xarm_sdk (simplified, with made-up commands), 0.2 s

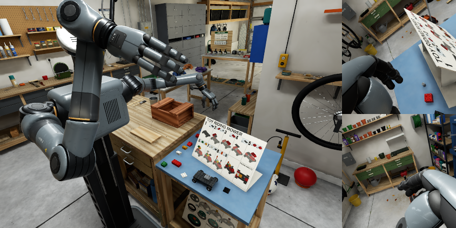R 537 12 1608, 33 75 -57, 91 -41 -1, 96, tips 17 -13 122, 29 106 123, 6 107 125, -18 107 121. L 235 739 1114, 1 -1 -100, -100 -4 -1, 66, tips 17 -6 123, 27 -88 125, 6 -88 125, -13 -40 67. Base. Camera 832 -306 1687, -61 65 -46, 75 66 -7
right.set_servo_cartesian([537.0, 12.5, 1608.3, -179.0, -55.3, 65.2])
right.set_gripper_position(850)
right.move_thumb(16.9, -12.7, 121.9)
right.move_index(29.1, 106.0, 123.5)
right.move_middle(5.6, 107.0, 124.6)
right.move_ring(-18.0, 106.8, 121.1)
left.set_servo_cartesian([235.3, 738.8, 1114.2, -179.3, -0.8, -87.8])
left.set_gripper_position(580)
left.move_thumb(16.6, -6.1, 123.5)
left.move_index(27.3, -88.2, 124.9)
left.move_middle(5.6, -88.1, 124.7)
left.move_ring(-13.1, -40.4, 66.8)
base.move(0.0, 0.0, 0.0)

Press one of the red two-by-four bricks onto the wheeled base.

right.set_servo_cartesian([537.1, 13.0, 1608.3, -179.1, -55.3, 65.3])
right.move_thumb(16.8, -12.7, 121.9)
right.move_index(29.1, 105.9, 123.5)
left.set_servo_cartesian([219.9, 739.9, 1054.0, -179.8, -0.7, -85.3])
left.set_gripper_position(691)
left.move_thumb(16.6, 0.5, 123.3)
left.move_index(27.5, -94.1, 124.7)
left.move_middle(5.6, -94.3, 124.5)
left.move_ring(-13.3, -40.4, 66.9)
